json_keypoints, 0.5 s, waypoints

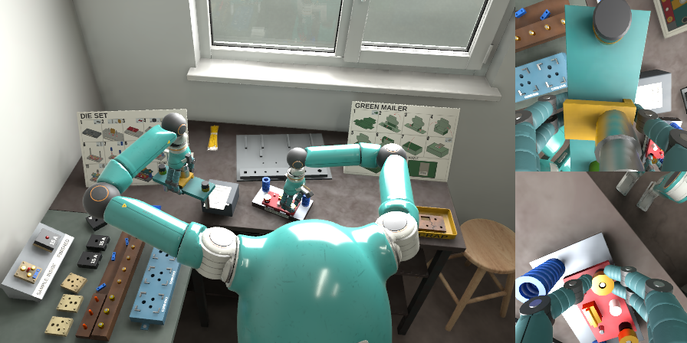R 464 -47 809, -1 0 -100, -61 79 1, 16, tips 0 -18 145, 12 12 146, -12 18 147. L 454 333 990, 0 0 -100, 84 -54 1, 65, tips 0 41 145, 12 -41 146, -12 -41 146. Base. Camera -543 214 1979, 71 -9 -69, -12 -99 1
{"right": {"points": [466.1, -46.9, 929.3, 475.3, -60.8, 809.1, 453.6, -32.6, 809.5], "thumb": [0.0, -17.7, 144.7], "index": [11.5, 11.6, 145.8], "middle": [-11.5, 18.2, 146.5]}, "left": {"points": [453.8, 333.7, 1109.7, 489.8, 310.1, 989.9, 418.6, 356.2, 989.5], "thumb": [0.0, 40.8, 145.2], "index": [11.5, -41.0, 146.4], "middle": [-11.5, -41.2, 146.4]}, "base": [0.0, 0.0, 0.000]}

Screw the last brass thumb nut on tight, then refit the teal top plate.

{"right": {"points": [466.9, -45.5, 930.3, 461.6, -54.6, 810.3, 470.9, -35.8, 810.3], "thumb": [0.0, -3.4, 139.1], "index": [11.5, 0.9, 141.6], "middle": [-11.5, 4.2, 141.8]}, "left": {"points": [453.7, 333.6, 1114.0, 483.6, 314.0, 994.2, 424.8, 352.1, 993.8], "thumb": [0.0, -5.3, 127.6], "index": [11.5, -1.1, 135.4], "middle": [-11.5, -0.3, 133.5]}, "base": [0.1, 0.1, 0.000]}
